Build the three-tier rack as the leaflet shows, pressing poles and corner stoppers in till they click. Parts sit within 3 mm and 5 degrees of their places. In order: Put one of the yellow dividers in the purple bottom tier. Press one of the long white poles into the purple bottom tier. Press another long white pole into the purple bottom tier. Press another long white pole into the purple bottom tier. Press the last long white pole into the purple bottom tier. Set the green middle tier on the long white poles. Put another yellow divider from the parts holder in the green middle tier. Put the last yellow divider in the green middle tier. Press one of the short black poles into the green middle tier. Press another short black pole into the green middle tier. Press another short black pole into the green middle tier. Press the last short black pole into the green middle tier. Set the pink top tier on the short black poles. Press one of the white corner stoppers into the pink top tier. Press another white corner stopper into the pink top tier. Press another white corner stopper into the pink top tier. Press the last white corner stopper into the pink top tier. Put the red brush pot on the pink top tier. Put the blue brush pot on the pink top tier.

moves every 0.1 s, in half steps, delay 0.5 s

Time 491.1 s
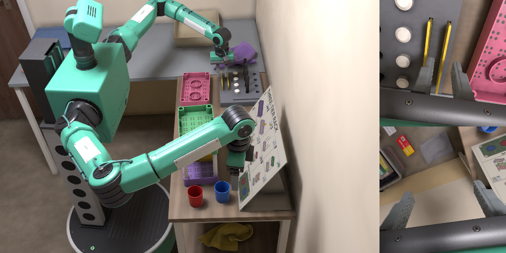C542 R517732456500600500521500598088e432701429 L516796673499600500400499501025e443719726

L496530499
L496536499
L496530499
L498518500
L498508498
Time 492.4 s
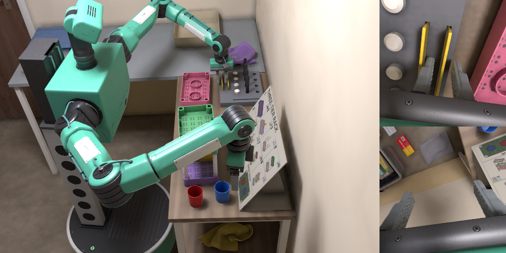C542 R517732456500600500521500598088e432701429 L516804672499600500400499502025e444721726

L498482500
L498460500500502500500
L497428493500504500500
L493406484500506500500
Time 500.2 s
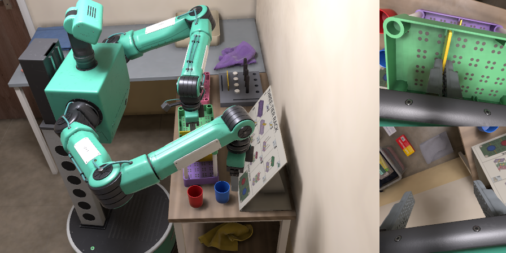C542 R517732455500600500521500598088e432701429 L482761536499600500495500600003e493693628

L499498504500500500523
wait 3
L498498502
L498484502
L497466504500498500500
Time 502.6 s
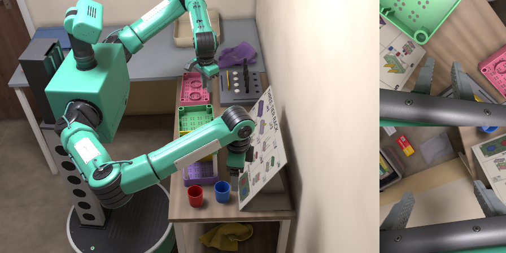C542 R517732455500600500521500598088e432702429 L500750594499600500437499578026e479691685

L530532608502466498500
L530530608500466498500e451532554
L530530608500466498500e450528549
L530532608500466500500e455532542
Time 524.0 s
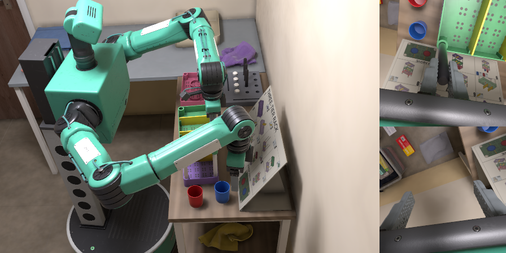C542 R517733455500600500521500598088e432701429 L501739520499600501495499600015e489688612

L498508502e499500496
L500500502
L498494502
L497490504
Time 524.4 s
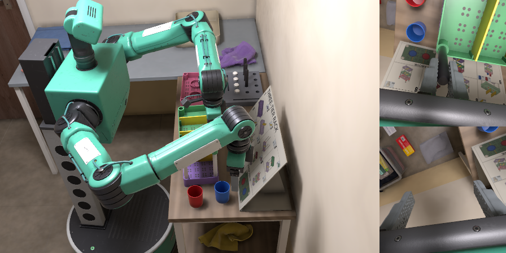C542 R517732455500600500521500598088e432701429 L501745520499600501495499600015e490691613

hold
hold
hold
hold
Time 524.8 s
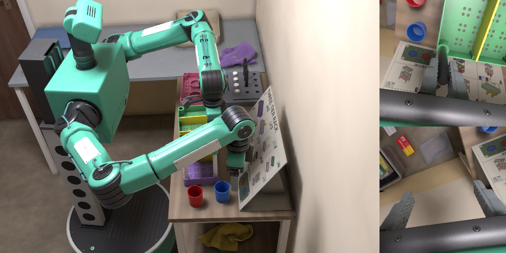C542 R517733455500600500521500598088e432701429 L501745520499600501495499600015e490690612

L498500502
L497504504500500500517
L497504504
hold
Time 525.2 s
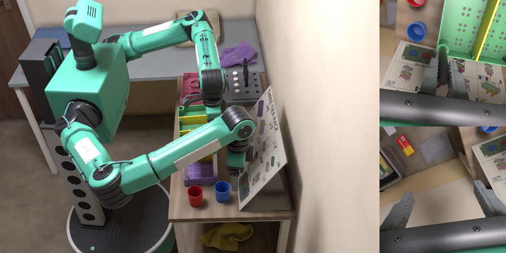C542 R517732455500600500521500598088e432701429 L501745520499600500495500600015e490690613

hold
L498496502
L498482502
L497460504
L499432506
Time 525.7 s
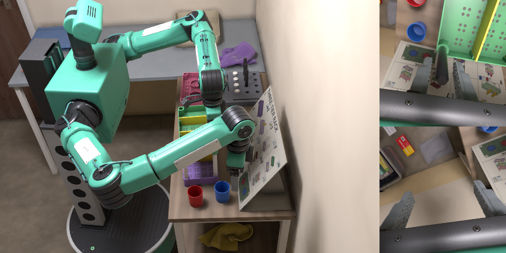C542 R517732455500600500521500598088e432701429 L501745520499600500495500600032e490690613

L500412512e482464497
L507414536e486462520
L516430564
L525458592
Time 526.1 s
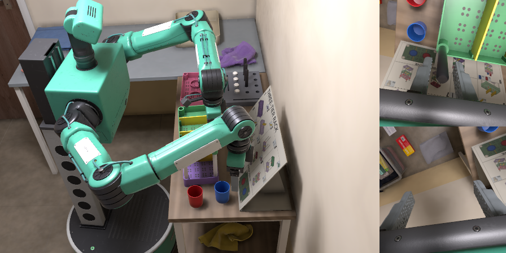C542 R517733455500600500521500598088e432701429 L501742520499600500495500600032e489689613

L530480606
L531496610e510504594
L529504610e506508593
L529510610e504514595
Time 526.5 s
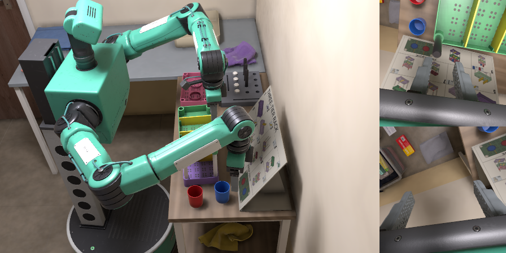C542 R517732455500600500521500598088e432701429 L504725528500600500495500600032e487682618

L531516610e502520592
L531520610
L529522610
L529524610
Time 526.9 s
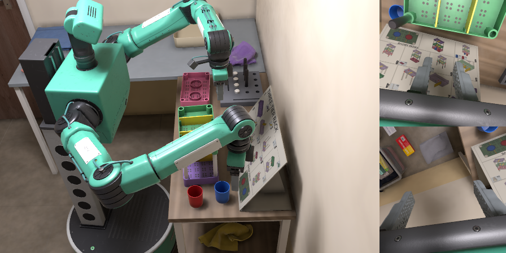C542 R517733455500600500521500598088e432702429 L510724548499600500495500600032e489682638

L530524608e486526581
L530526608e483526578
L530526606e479528575
L528532607e478532573
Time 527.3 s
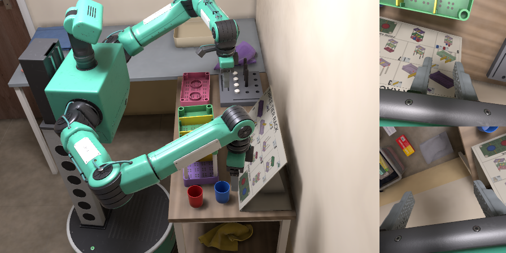C542 R517733455500600500521500598088e432701429 L517728570499600500495500600032e488686659

L530532606e476532569
L530530606e475534564
L530532606e472532562
L528534605e470532557
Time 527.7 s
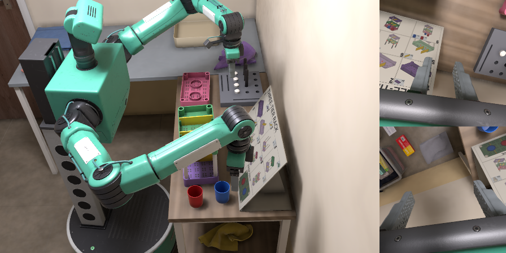C542 R517733455500600500521500598088e431701429 L523734592499600500495500600032e484692676

L528532605e472530552
L529532603e473530546
L531534604e474528542
L529536603e474528538
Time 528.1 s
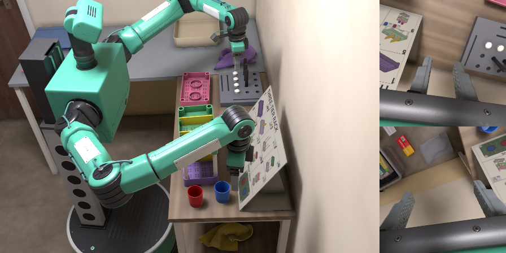C542 R517733455500600500521500598088e431702429 L530741614499600500495500600032e478699691

L529540603e475526534
L527550599
L525558591
L521570580
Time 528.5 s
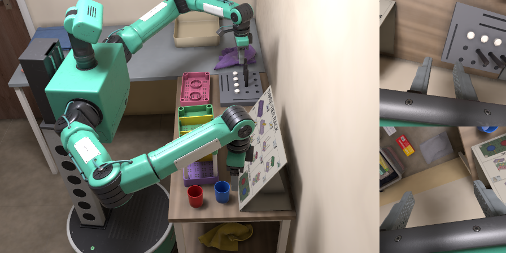C542 R517732456500600500521500598088e432701429 L537748636499600500495500600032e472705702

L520580567
L513584547e497526507
L507578528
L500556510
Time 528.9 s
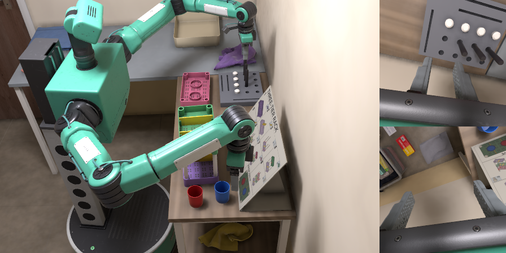C542 R517732456500600500521500598088e432702429 L543758656499600500495500600032e466711709

L497536504
L498514500
L498504500
hold
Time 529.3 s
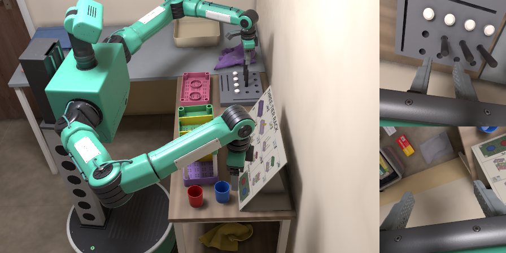C542 R517732456500600500521500598088e432702429 L546777667499600500495500600032e464717712

hold
hold
hold
L499496496
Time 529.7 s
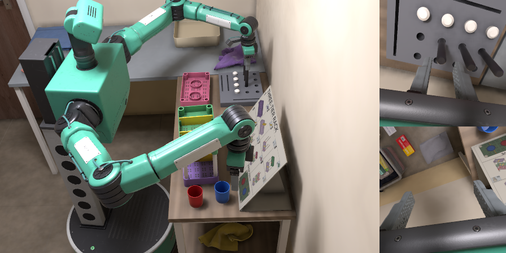C542 R517732456500600500521500598088e432702429 L546781667499600500495500600032e464719712

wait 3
L498512500
L498528502
L498546502
L498554502
L498546500
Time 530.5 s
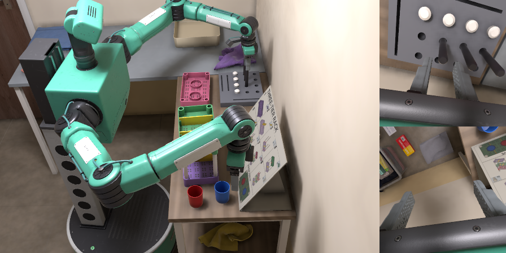C542 R517732456500600500521500598088e432702429 L546780667499600500495500600032e465719712

L498530500
L498512500
hold
hold
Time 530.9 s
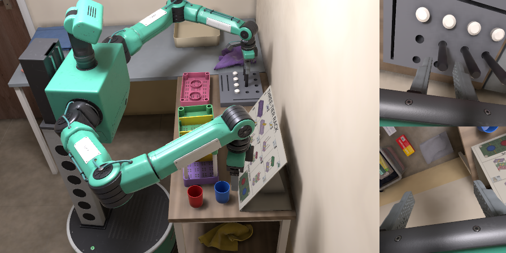C542 R517732456500600500521500598088e432702429 L546789667499600500495500600032e465722712

L498498500500500500468
hold
hold
hold
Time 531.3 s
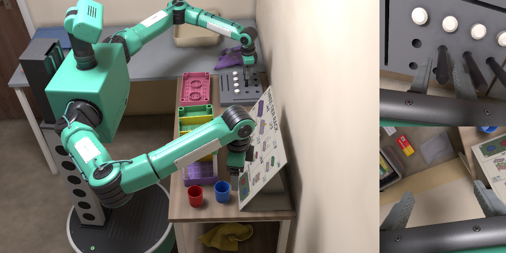C542 R517732456500600500521500598088e432702429 L546793667499600500495500600032e465724712

hold
hold
L498480500
L496458499e500480498
L495426495
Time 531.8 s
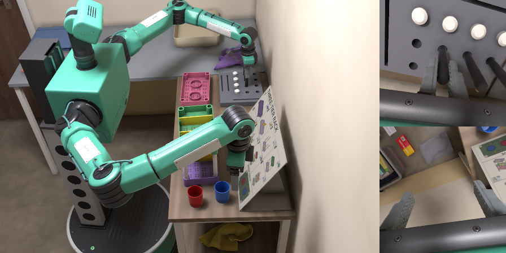C542 R517732456500600500521500598088e432702429 L546793667499600500495500600015e465724712

L492402488
L483394470
L473402450
L464416432e511468486
L459428419e514468482
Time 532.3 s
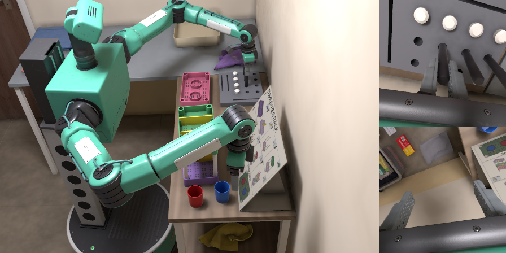C542 R517732456500600500521500598088e432702429 L546786666499600500495500600015e465720712

L455440410e519470477
L451450407e521474474
L450456403e527472467
L450460403
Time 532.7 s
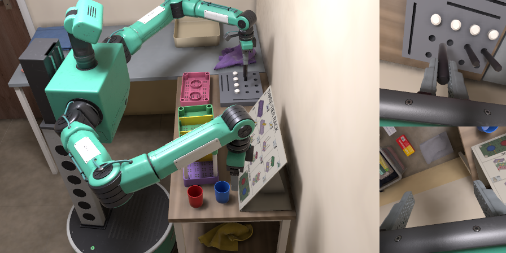C542 R517732456500600500521500598088e432701429 L540764655500600500495500600015e465714711

L448464400
L448466400
L450466401e535470448
L448464400e533466443
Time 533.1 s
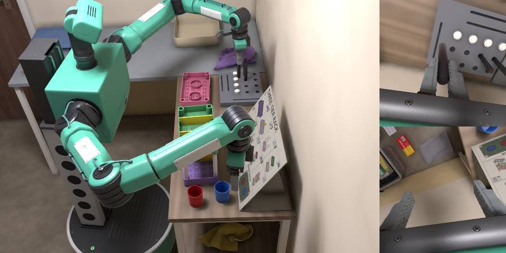C542 R517733456500600500521500598088e432702429 L532755638499600501495499600015e469708706

L448464400e532464441
L448466400
L448466400
L448468402
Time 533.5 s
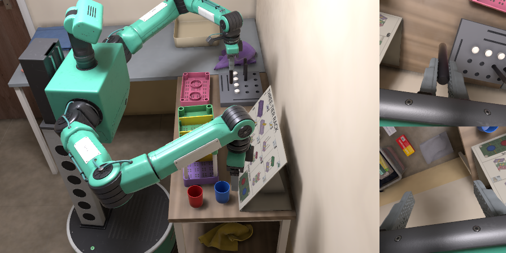C542 R517732456500600500521500598088e432701429 L522748617499600501495499600015e475702697

L450468403e526464421
L450468403
L448470400
L446472400
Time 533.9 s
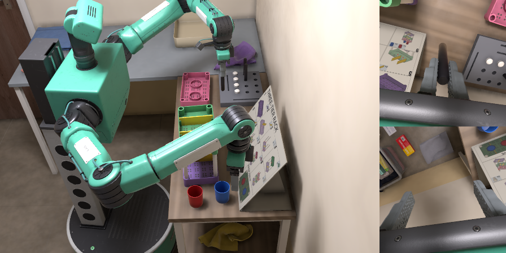C542 R517732455500600500521500598088e432701429 L510740594499600501495499600015e481695684

L448472400
L448472402e506468405
L448476402e501470402
L446478400e497474400
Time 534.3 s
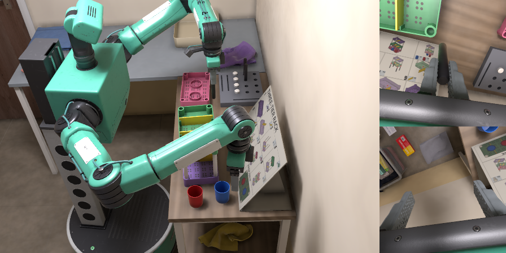C542 R517732455500600500521500598088e432701429 L501735576499600501495499600015e486687667

L448482400e495482399
L446486400e492484396
L446494400e488490396
L448502402e485496397
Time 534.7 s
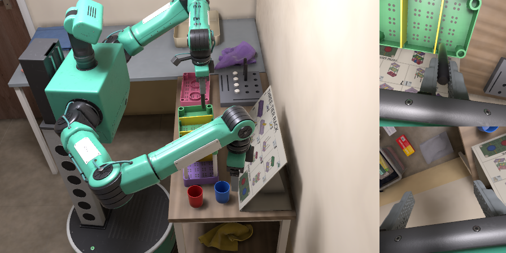C542 R517733455500600500521500598088e432702429 L489729552499600501495499600015e488681647

L455518416e487506412
L466532434e491514431
L481536464
L490530488
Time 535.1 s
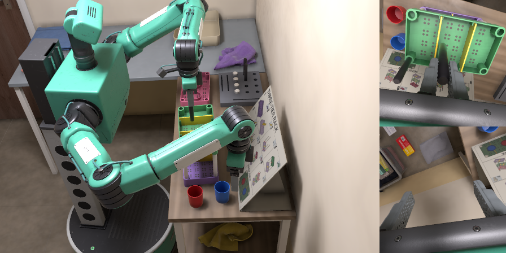C542 R517733455500600500521500598088e432701429 L478727530499600501495499600015e485677626

L496516501
hold
hold
hold
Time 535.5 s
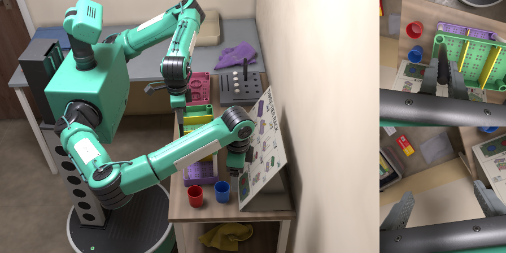C542 R517733455500600500521500598088e432701429 L473732518499600501495499600015e483678611

hold
hold
L499498506
L499500506
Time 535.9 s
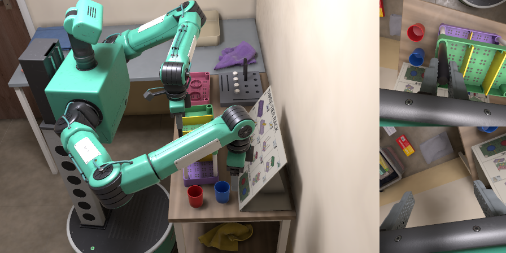C542 R517732455500600500521500598088e432701429 L472735518499600500495500600015e484679611

hold
L499498504
hold
hold
L500512502
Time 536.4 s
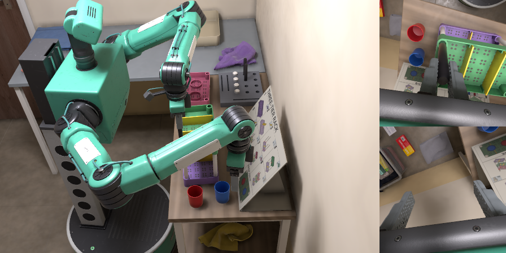C542 R517733455500600500521500598088e432701429 L472735518499600500495499600015e484679611

L500526502
L500534502
L500534502
L498534502
L498534502
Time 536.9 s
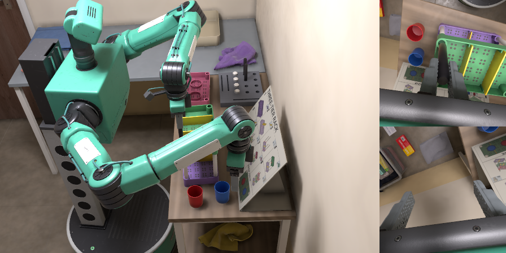C542 R517733455500600500521500598088e432701429 L472735519499600500495500600015e484680611

L498530502e503510494
L497522504e503508494
L497514504e503508496
L500504502
